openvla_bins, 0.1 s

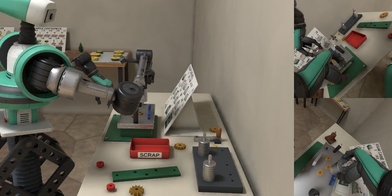R -19 -37 1586, -1 94 33, 7 -33 94, 38, tips 15 20 124, 24 73 125, 6 72 125, -10 42 56, -22 42 51. L -203 20 1539, -1 95 33, -97 -9 24, 33, tips 15 -23 125, 23 -71 125, 6 -71 125, -10 -40 66, -21 -39 60. Base. Camera 692, 0 -95 -33

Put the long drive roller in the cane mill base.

127 136 133 128 128 128 62 128 128 128 128 128 128 128 128 128 128 128 128 128 128 128 128 128 128 128 128 128 88 128 128 128 128 128 128 128 128 128 128 128 128 128 128 128 128 128 128
